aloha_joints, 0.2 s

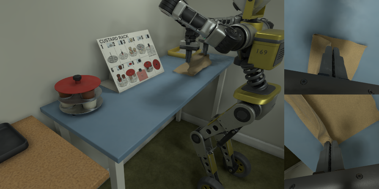R joints 95 49 -92 120 -86 90 -8, 369 -170 92, -1 0 -100, 98 -19 -1, 2. L joints 125 29 -121 125 -70 64 6, 325 94 100, 0 0 -100, 97 23 0, 2. Torso joints 350. Base. Camera -348 1077 463, 66 -59 -46, -66 -75 0
[2.175, 0.514, -2.105, 2.186, -1.227, 1.122, 0.111, 0.02, 1.659, 0.863, -1.613, 2.098, -1.496, 1.566, -0.142, 0.02, 0.350, 0.000, 0.000, 0.000]

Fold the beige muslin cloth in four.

[2.143, 0.512, -2.119, 2.128, -1.244, 1.125, 0.064, 0.05, 1.643, 0.829, -1.622, 2.035, -1.522, 1.556, -0.120, 0.00, 0.350, 0.000, 0.000, 0.000]
